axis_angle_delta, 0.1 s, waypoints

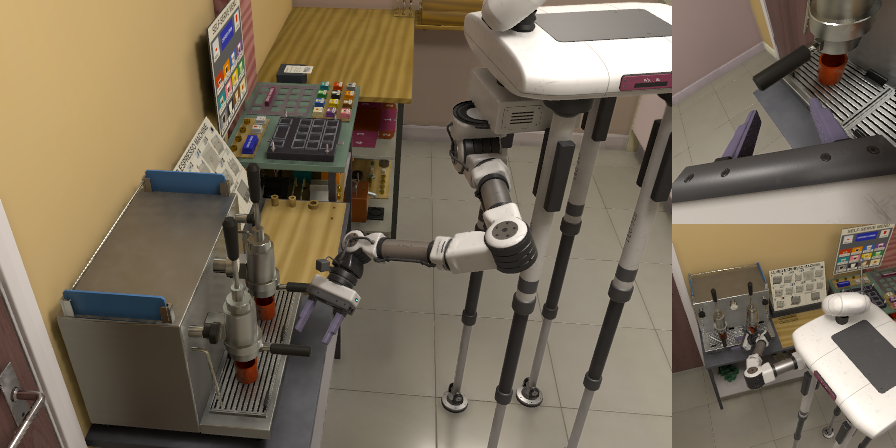R 681 294 164, 56 62 -54, 74 -67 1, 63. Base. Camera 782 1364 1211, -12 -81 -57, -99 15 0

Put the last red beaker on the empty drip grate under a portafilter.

position: -1.7 0.2 0.6; rotation: 0.94 0.33 -0.03 0.9
base: 0.0 0.0 0.0
